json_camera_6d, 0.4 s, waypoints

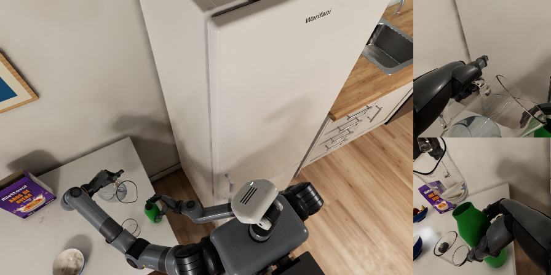R -268 365 1383, -79 57 22, -42 -76 50, 85, tips 17 -3 124, 28 97 126, 6 99 125, -17 98 121. L -404 203 1273, 58 24 78, -19 97 -16, 0, tips 67 -94 80, 25 -43 68, 6 -46 59, -14 -47 62. Camera 2217, -4 -54 -84
{"right": {"position": [-0.268, 0.365, 1.383], "rotation": [-0.450, -0.302, -0.840, -0.416, -0.762, 0.497], "gripper": 0.085, "thumb": [0.017, -0.003, 0.124], "index": [0.028, 0.097, 0.126], "middle": [0.006, 0.099, 0.125], "ring": [-0.017, 0.098, 0.121]}, "left": {"position": [-0.404, 0.203, 1.273], "rotation": [0.792, 0.049, -0.609, -0.186, 0.969, -0.165], "gripper": 0.000, "thumb": [0.067, -0.094, 0.080], "index": [0.025, -0.043, 0.068], "middle": [0.006, -0.046, 0.059], "ring": [-0.014, -0.047, 0.062]}}

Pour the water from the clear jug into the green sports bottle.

{"right": {"position": [-0.267, 0.366, 1.381], "rotation": [-0.448, -0.302, -0.841, -0.416, -0.763, 0.495], "gripper": 0.047, "thumb": [0.017, 0.018, 0.124], "index": [0.027, 0.078, 0.124], "middle": [0.006, 0.078, 0.125], "ring": [-0.015, 0.078, 0.121]}, "left": {"position": [-0.394, 0.210, 1.273], "rotation": [0.850, 0.112, -0.514, -0.195, 0.975, -0.110], "gripper": 0.000, "thumb": [0.066, -0.095, 0.079], "index": [0.025, -0.044, 0.065], "middle": [0.006, -0.048, 0.057], "ring": [-0.014, -0.048, 0.059]}}
